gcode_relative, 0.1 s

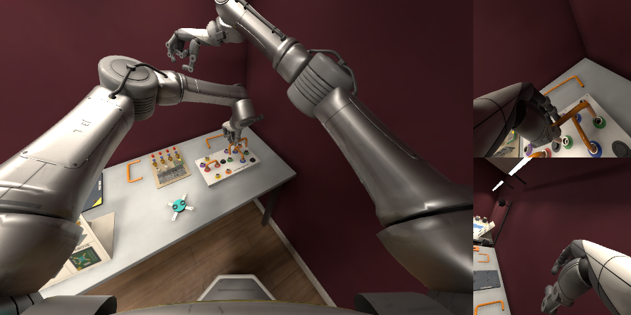R 758 199 1267, -9 55 -83, 27 82 51, 12, tips 16 31 122, 18 71 124, 7 47 80, -11 44 71. L 716 10 942, -5 -1 -100, -85 -52 4, 7, tips 16 -38 134, 26 -61 135, 6 -60 135, -11 -47 60. Base. Camera 138 -1 1456, 68 -1 -74, -1 -100 0

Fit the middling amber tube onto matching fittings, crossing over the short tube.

T1 G91 G1 X0.0 Y0.0 Z0.0 A0.0 B0.0 C0.0 S12.8
T2 G91 G1 X0.0 Y0.4 Z-6.1 A0.6 B-0.2 C-0.5 S0.0
